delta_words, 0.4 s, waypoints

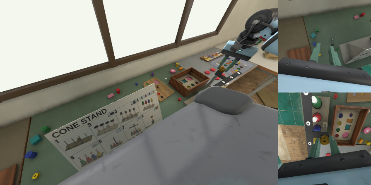R 459 301 427, 0 100 1, -73 -1 68, 27. L -465 237 34, -5 86 51, 100 0 8, 26. Base. Head -30 50. Camera 1361, 0 77 64, 100 0 0

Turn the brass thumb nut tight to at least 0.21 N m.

R right 0 cw 48 tipleft 1 close 27 L right 0
